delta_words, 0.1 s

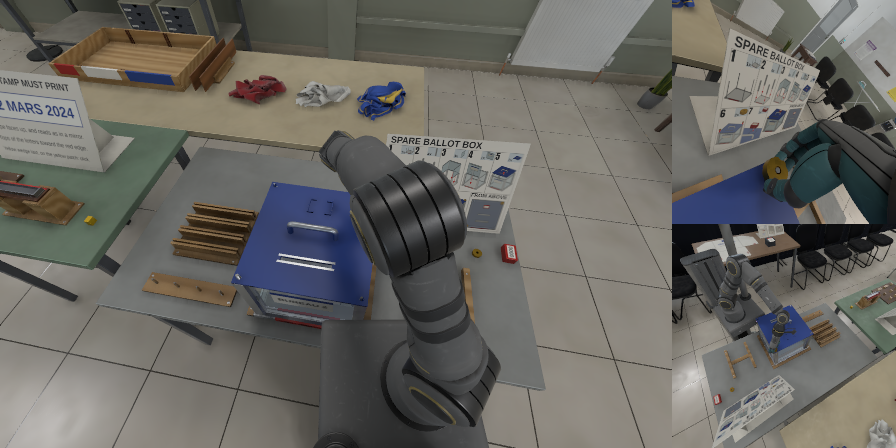R 101 558 464, -1 100 0, 94 1 33, 20, tips 12 23 104, 17 57 105, 3 54 104. Base. Head 0 56. Camera 819, 0 83 56, 100 0 0

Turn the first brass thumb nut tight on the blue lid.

R left 1 up 1 away 1 cw 34 tipright 1 close 15t504525490i500483494m501493498 B500500500
